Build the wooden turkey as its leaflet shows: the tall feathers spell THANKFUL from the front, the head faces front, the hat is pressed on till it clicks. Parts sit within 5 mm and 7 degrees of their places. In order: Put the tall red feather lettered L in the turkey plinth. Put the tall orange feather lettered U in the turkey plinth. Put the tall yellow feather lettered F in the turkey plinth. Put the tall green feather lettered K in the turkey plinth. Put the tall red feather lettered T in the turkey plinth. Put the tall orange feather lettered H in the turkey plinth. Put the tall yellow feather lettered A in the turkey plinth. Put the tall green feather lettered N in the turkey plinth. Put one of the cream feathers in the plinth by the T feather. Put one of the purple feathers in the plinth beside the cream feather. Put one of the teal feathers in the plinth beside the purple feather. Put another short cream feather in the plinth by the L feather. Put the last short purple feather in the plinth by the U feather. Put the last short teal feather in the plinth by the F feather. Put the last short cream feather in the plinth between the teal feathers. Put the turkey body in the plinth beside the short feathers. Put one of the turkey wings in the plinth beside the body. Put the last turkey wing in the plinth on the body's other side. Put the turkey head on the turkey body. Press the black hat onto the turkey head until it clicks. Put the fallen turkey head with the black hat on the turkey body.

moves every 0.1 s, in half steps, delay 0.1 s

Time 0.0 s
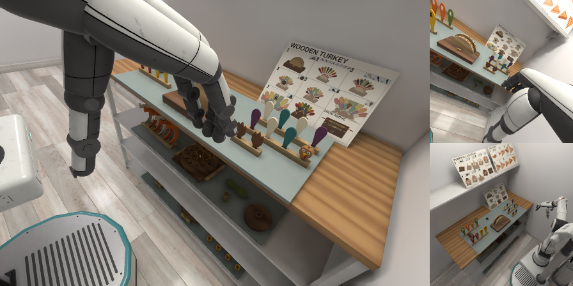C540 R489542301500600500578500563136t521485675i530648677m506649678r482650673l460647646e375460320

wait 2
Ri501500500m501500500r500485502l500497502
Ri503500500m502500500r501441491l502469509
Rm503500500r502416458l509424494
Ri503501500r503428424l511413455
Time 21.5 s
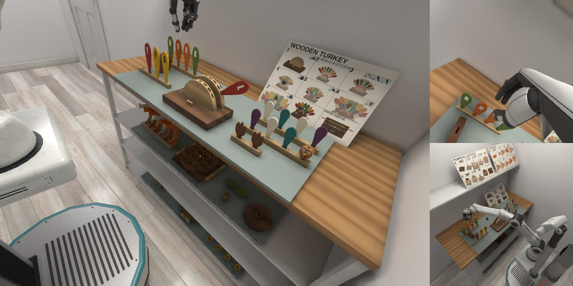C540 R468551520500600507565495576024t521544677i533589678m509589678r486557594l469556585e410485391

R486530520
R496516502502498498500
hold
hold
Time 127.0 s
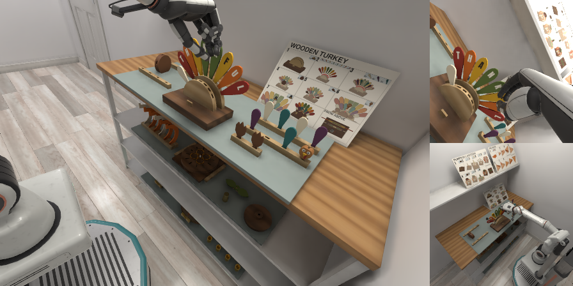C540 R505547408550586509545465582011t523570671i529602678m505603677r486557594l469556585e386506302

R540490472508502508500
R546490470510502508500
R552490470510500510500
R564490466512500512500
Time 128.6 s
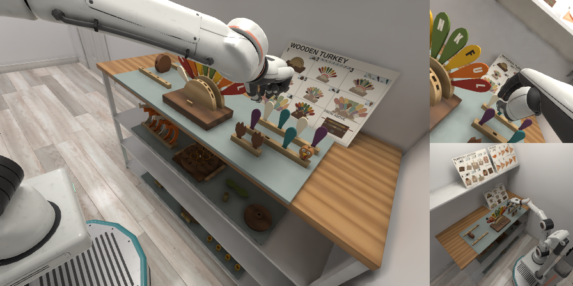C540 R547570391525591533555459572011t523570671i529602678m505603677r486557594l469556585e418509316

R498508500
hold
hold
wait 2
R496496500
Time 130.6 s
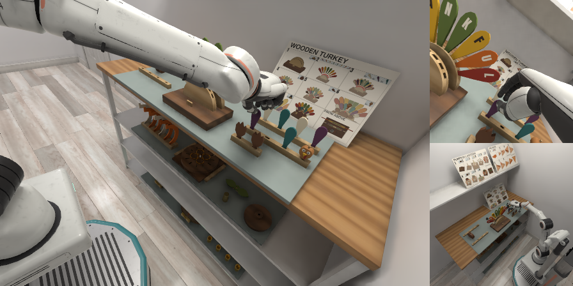C540 R547581391525591533555459572011t523570671i529602678m505603677r486557594l469556585e420509316

R500514498
hold
hold
hold
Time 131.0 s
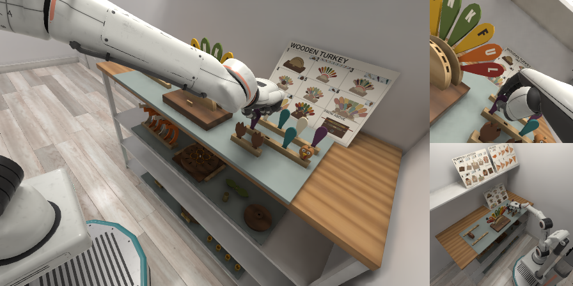C540 R547585391525591533555459572011t523570671i529602678m505603677r486557594l469556585e421510317

Rt501505498i501495501m500495501
hold
Ri500494501m500494501
Rt501502499i500493499m500494500
Rt501503498i499491498
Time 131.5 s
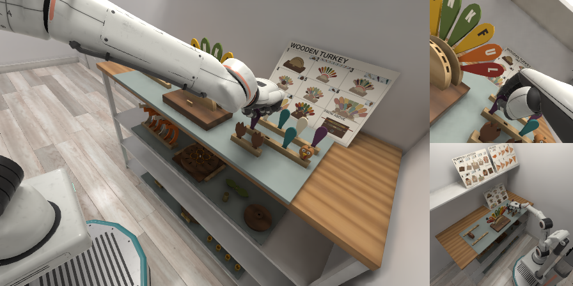C540 R547585391525591533555459572002t524573670i530597679m505597679r486557594l469556585e421510317

Rt501504498i499489498m501495499
Rt501507496i499489497m501495498
Rt502509495i500489497m501494497
Rt503511494
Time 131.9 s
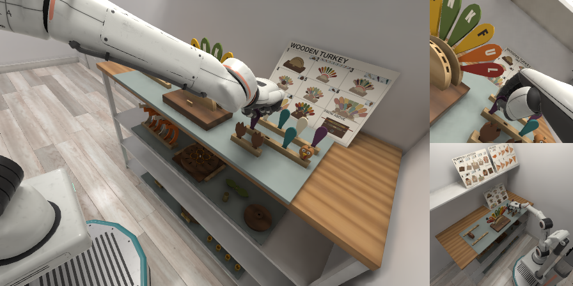C540 R547585391525591533555459572000t524572670i530593678m506594678r486557594l469556585e421510317

Rt503514494
hold
hold
R498480500
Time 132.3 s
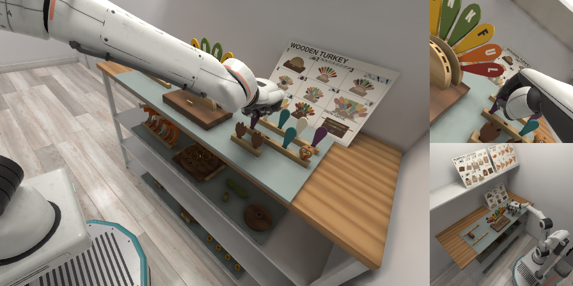C540 R547585391525591533555459572000t525574670i530594678m506593677r486557594l469556585e421510317

R498462500
R498448498
R496442498
R494422498500500498500
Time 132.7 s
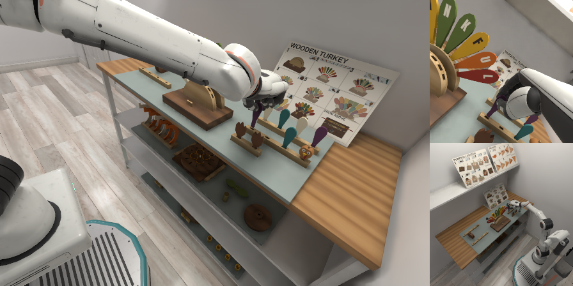C540 R547577391525591533555459572000t525574670i530594678m506594678r486557594l469556585e420509316

R490406500
R476400504498500498500
R460404508496500496500
R436418514492500492500
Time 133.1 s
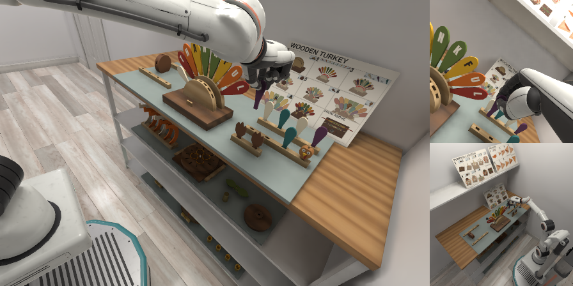C540 R542555392527591532555458573000t525574670i530594678m506594678r486557594l469556585e412507315

R416438520490500490500
R404460530488500488500
R402474538488500486500
R408484542488498488500
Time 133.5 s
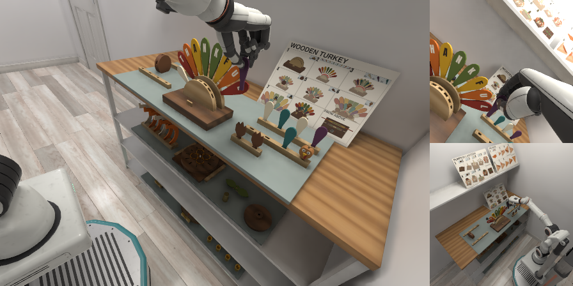C540 R526546397534591525552460575000t525574670i530594678m506594678r486557594l469556585e399505311

R420490542488498490500
R432494540490498490500
R440496536492498492500
R446498534492500494500
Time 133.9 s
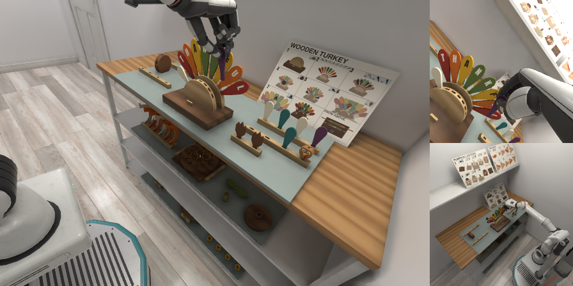C540 R510544406542589518548461579000t525574670i530594678m506594677r486557594l469556585e388506305

R450500534492500494500
R454498532494498494500
R458500530494498494500
R458502532494498494500
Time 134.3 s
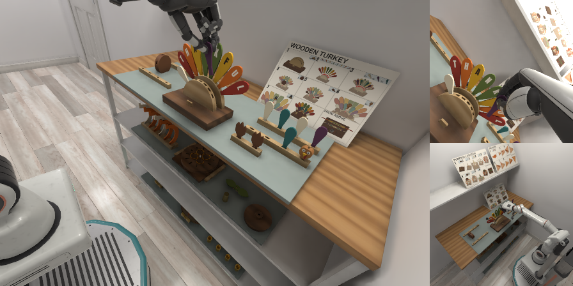C540 R500543413547587513546463581000t525574670i530594678m506594677r486557594l469556585e386506301

R458502534494498494500
R456500536494498494500
R456502536494500494500
R454506542492500492500
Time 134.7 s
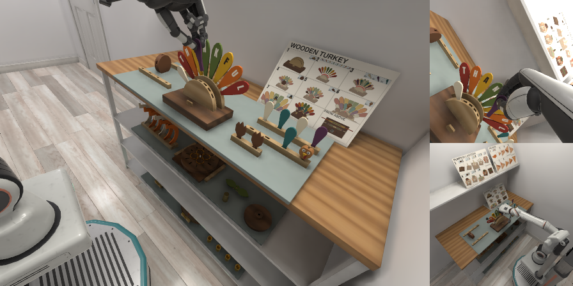C540 R491544420551585509544465583000t525574670i530594678m506594677r486557594l469556585e387506300

R452510548492498490500
R450516560490498490500
R452522566490500490500
R458534566490500490500
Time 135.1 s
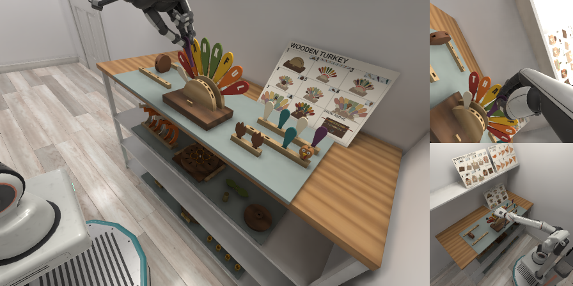C540 R479547434558581502541469585000t525574670i530594678m506594677r486557594l469556585e393505306

R468540558492498490500
R488542532494498494500
R504536506
R506520494500498500500
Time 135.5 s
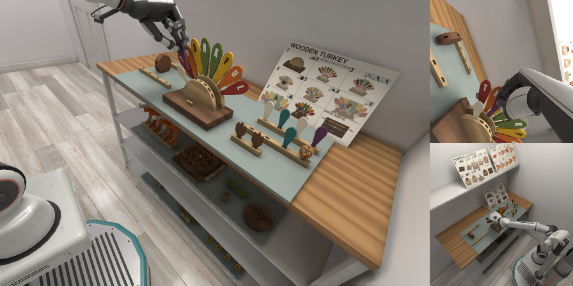C540 R476555442562578497540471587000t525574670i530594678m506594677r486557594l469556585e395505313

R502504494
hold
hold
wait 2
R502498496
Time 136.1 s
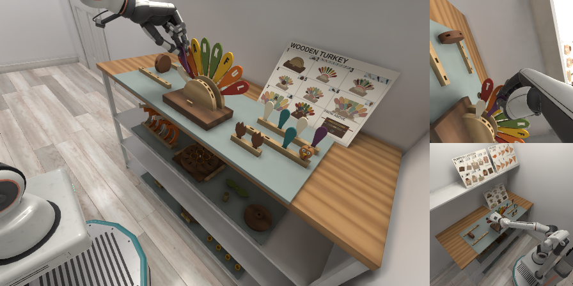C540 R476557442562578498539471587000t525574670i530594678m506594677r486557594l469556585e395505313

R504500496
hold
hold
R500498496500502498500
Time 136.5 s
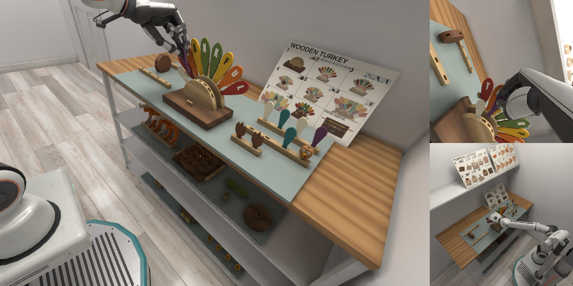C540 R477557442562578498539471587000t525574670i530594678m506594677r486557594l469556585e395505313

hold
R500498498500500500500
hold
hold
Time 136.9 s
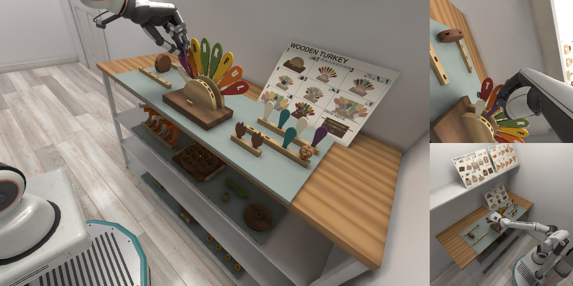C540 R477557442563578498539471587000t525574670i530594678m506594677r486557594l469556585e395505313

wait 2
R506510492502502500500
R512522486504502502500
R514524484
R512518488
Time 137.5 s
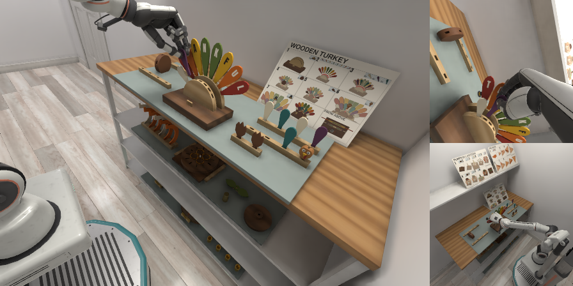C540 R478560440562578498540470586000t525574670i530594678m506594677r486557594l469556585e395505312

R508516490
R508514492
R504508492
R502502496
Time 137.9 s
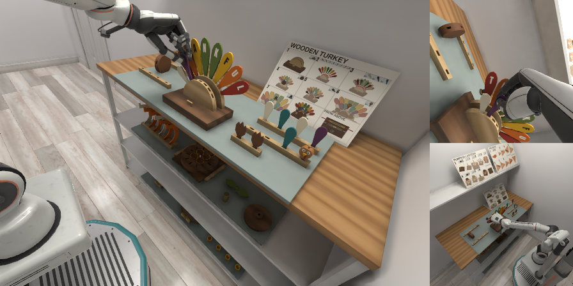C540 R480563439562578499540470586000t525574670i530594678m506594677r486557594l469556585e395505312

hold
hold
R504506494
R508514490
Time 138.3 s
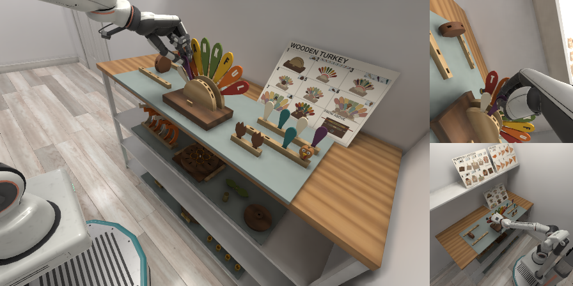C540 R480564438562578498540470586000t525574670i530594678m506594677r486557594l469556585e395505312

R508516490
R506514492
R504508494
R502502496
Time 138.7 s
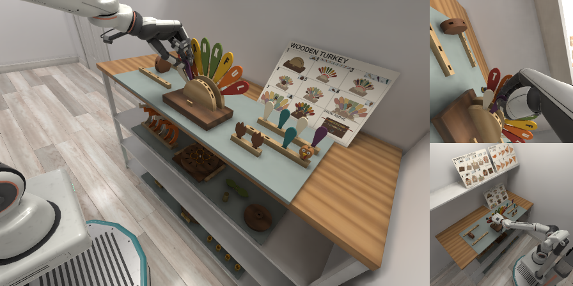C540 R482567437562578498540470586000t525574670i530594678m506594677r486557594l469556585e395505311

hold
hold
Rt497490504i500505500m500505499
Rt496485506m501505499
Rt496481507i499505499m501505499
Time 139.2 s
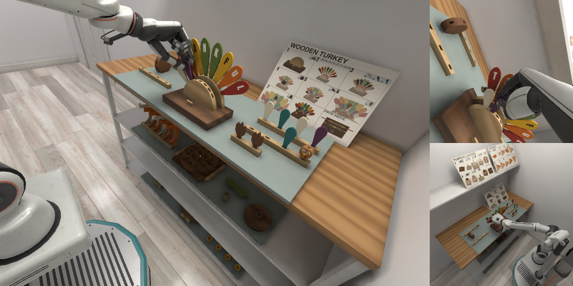C540 R482568437562578498540470586003t524571671i530596678m506596677r486557594l469556585e395505311

Rt498492503i499506500m500507500
Rt501505498i500504500m499505501
Rt502510497i501502501m499506502
Rt502509496i501499500m499506502
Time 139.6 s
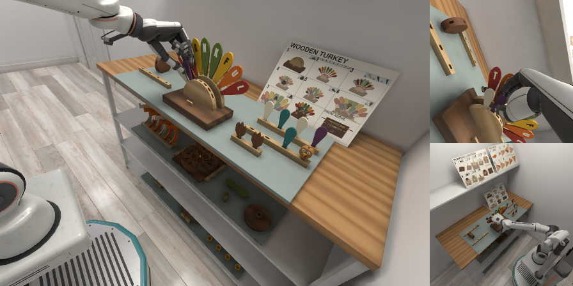C540 R482568436562578498541470586020t521559675i530602678m507600676r486557594l469556585e395505311

Rt501505498m499507502
Rm499507502
hold
Rm500505501
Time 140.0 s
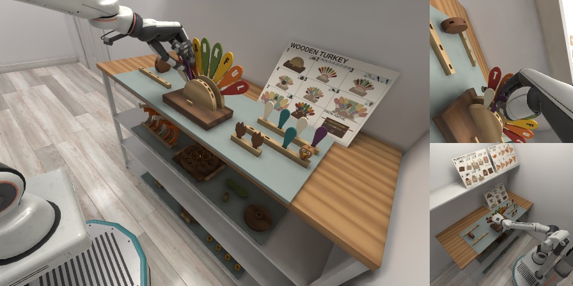C540 R482568436562578498541470586012t523569672i530601678m506604678r486557594l469556585e395505311

Rm501504500
R500494500m502503499
R492480504m502502499
R482464506m501502499
R478450498m500501500
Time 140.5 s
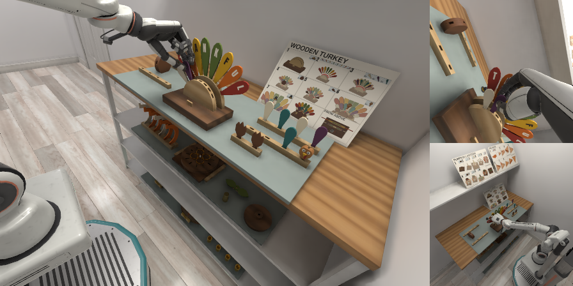C540 R481567437562578499540470586012t523569672i530601678m507604677r486557594l469556585e395505311

R484444484502500504500m499498500
R512450456506500506500i500501500m498498501
R540464430508500510500t500501500
R552478424508500510500i499501500
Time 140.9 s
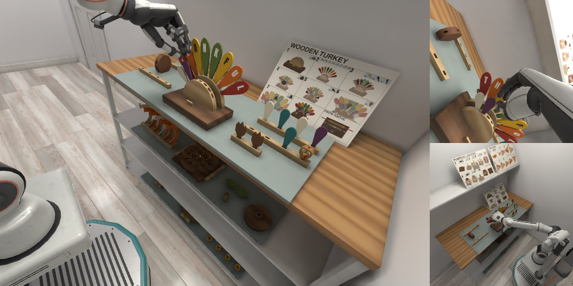C540 R479556433561580500541469586012t523569672i531601678m507603677r486557594l469556585e393505306

R550484432508500508500
R546492444508502508500
R544492452506502506500
R540496458504500506500
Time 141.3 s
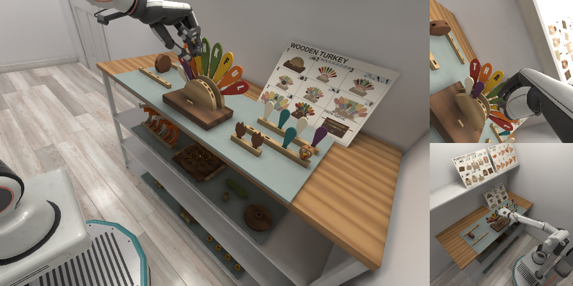C540 R490552418554584506543466583012t523570672i530602678m506603678r486557594l469556585e386506298

R540498460504500506500
R538498464504502504500
R536500466504502504500
R536500468504500504500
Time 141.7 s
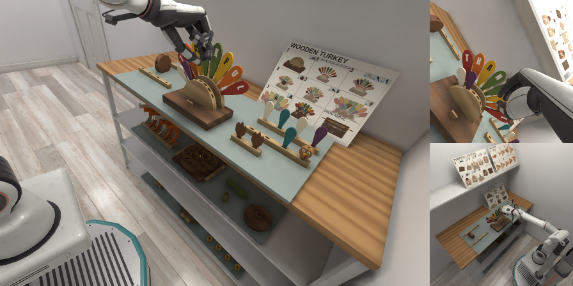C540 R498552411551585508544465583012t523570672i530602678m506603678r486557594l469556585e384506298

R538500468504500504500
R538500470504502504500
R538502470504502504500
R540502468504500504500
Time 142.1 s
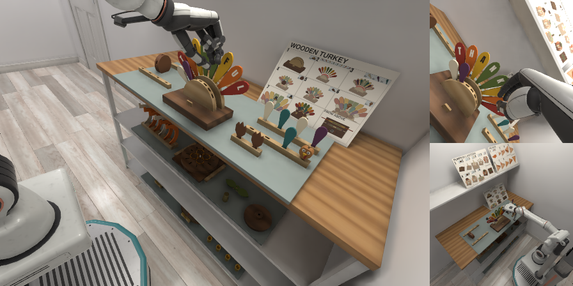C540 R505552405549587511546464581012t523570672i530602678m506603678r486557594l469556585e384506301

R542502468506500506500
R544504466506500506500
R548506464504500506500
R554504458506500506500
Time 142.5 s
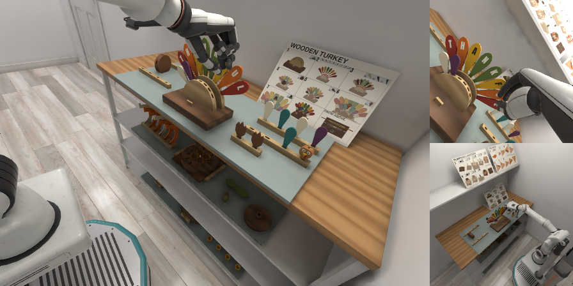C540 R514553398545588515547463580012t523570672i530602678m506603678r486557594l469556585e386506304

R562504454506502506500
R574508448508502508500
R584512444508500510500
R590514444510500510500
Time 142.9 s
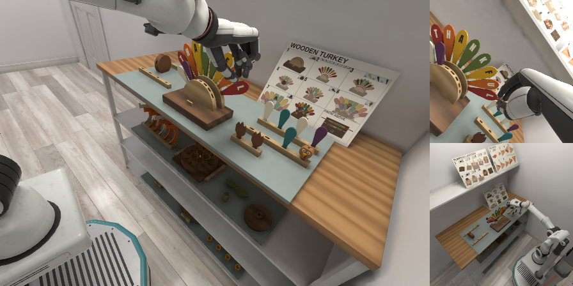C540 R527555389540590519549462578012t523570672i530602678m506603678r486557594l469556585e394505309

R592516446510502510500
R592518452510502508500
R596522456508500508500
R596528462508500508500
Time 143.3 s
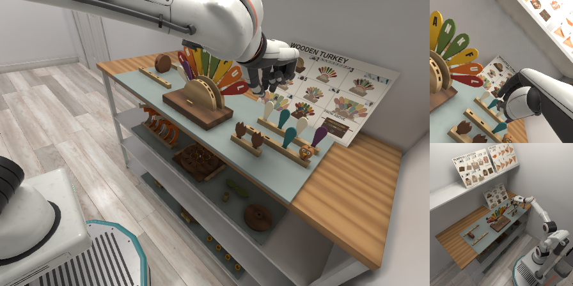C540 R547558377532591526552460575012t523570672i530602678m506603678r486557594l469556585e412507313

R592534466508502508500
R578538474508502506500
R562540480508502504500
R538540488
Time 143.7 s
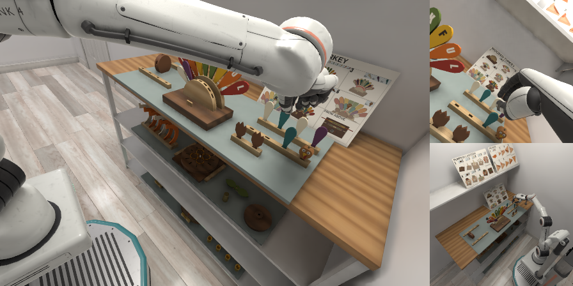C540 R567566370525592531554460574012t523570672i530602678m506603678r486557594l469556585e433514313

R512534496
R500518500
hold
R498498500500500500500
